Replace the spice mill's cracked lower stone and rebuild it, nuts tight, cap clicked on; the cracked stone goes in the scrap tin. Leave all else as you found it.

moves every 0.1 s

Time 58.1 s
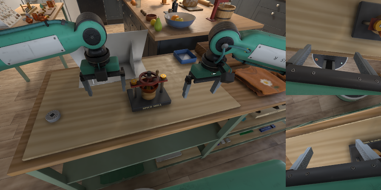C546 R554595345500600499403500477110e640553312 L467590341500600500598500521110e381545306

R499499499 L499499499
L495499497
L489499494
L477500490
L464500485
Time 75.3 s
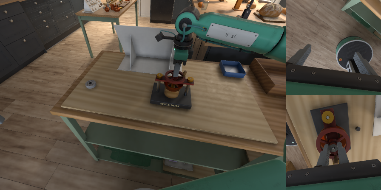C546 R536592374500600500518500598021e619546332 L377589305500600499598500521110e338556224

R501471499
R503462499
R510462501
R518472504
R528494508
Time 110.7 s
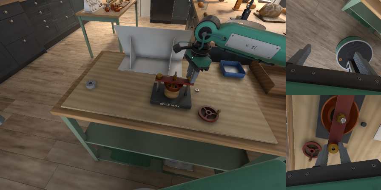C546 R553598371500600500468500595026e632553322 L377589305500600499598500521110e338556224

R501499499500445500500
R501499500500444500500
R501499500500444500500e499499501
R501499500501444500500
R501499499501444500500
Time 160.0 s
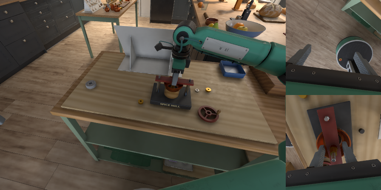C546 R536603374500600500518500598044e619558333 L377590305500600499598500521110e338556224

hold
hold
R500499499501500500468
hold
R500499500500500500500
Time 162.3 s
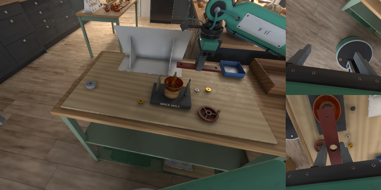C546 R557582371500600500518500598032e634552320 L377590305500600499598500521110e338556224

R552517493e530508464
R549524493e526507465
R543532493
R537539495
R530546496
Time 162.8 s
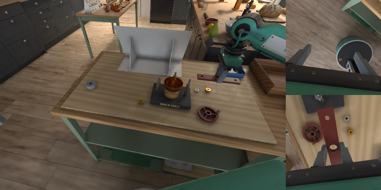C546 R584598368500600500518500598032e647558302 L377590306500600499598500521110e338556224

R523549497
R515550497
R510548498
R505541498
R503532499
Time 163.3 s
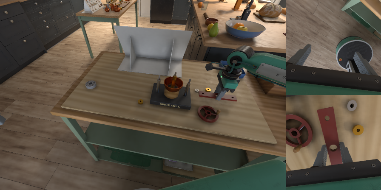C546 R592624367500600500518500598032e650563295 L377590306500600499598500521110e338556224

R501521499
R500512499
R499504499
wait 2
R500498499
hold
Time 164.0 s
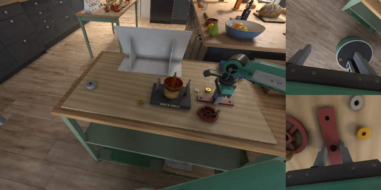C546 R592631367500600500518500598032e650564296 L377590306500600499598501521110e338556224

hold
hold
R500499499500500500514
hold
hold
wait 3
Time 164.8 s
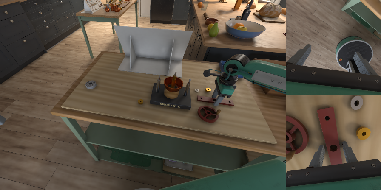C546 R592631367500600500518500598046e650564296 L377590306500600499598500521110e338556224

R500495499
R498490499
R491484500
R482480501500500500504
R471474503
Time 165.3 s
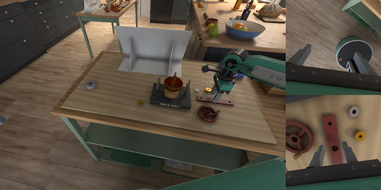C546 R587624368500600500518500598050e649563298 L377590306500600499598501521110e338556224

R464469504500500500524
R459467504
R457466504500500500523
R457467504
R457467505500500500515e475490534
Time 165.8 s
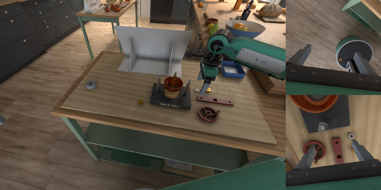C546 R565607371500600500518500598103e640562313 L377590306500600499598501521110e338556224

R456467505e472488533
R456468504e471488532
R458470504
R461472504
R466477503
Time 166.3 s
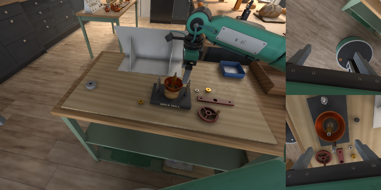C546 R545593373501600500518500598106e625556329 L377590305500600499598500521110e338556224

R473482502
R482489501
R489495501
R496498500
hold
